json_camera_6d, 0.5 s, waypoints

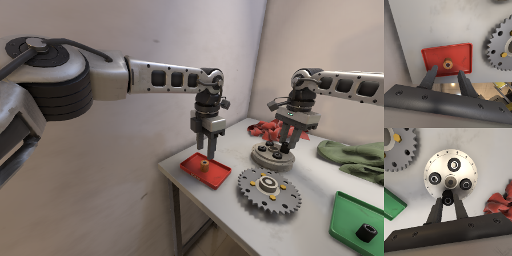R 331 51 492, 0 91 42, -26 -40 88, 27. L 42 70 445, 0 90 43, 48 37 -79, 49. Base. Camera 335, 0 -91 -42
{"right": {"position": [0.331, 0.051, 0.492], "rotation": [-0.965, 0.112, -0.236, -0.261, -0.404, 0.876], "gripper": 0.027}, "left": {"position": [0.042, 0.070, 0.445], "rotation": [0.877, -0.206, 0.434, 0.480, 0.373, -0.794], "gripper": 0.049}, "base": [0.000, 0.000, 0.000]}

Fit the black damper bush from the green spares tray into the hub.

{"right": {"position": [0.331, 0.056, 0.495], "rotation": [-1.000, -0.012, 0.027, 0.029, -0.421, 0.907], "gripper": 0.000}, "left": {"position": [0.042, 0.071, 0.446], "rotation": [0.873, -0.207, 0.441, 0.487, 0.371, -0.791], "gripper": 0.049}, "base": [0.000, 0.000, 0.000]}
